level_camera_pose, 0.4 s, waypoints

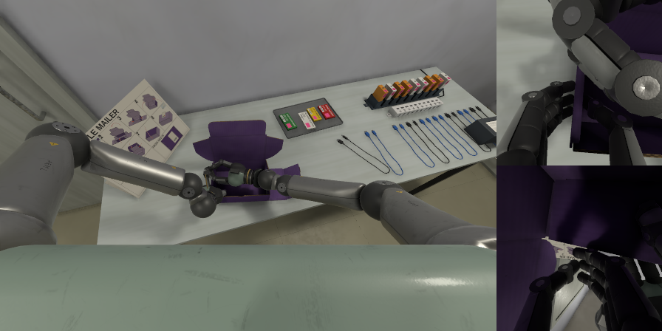R -151 688 375, -96 15 25, -21 24 -95, 0, tips 0 -8 145, 23 0 143, 0 7 147, -23 2 146. L -144 762 314, -4 85 53, 100 0 7, 7, tips 0 10 143, 23 -14 145, 0 -14 146, -23 -15 145. Base. Head 0 60. Camera 801, 0 87 50, 100 0 0
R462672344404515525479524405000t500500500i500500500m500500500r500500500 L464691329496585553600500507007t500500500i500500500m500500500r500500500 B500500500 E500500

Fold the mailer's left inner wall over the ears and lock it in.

R462672345t500500499i500507503m500500499r500503500 L464691330497585552600500507005t500499500m500501500r500501500 B500501500 E501499
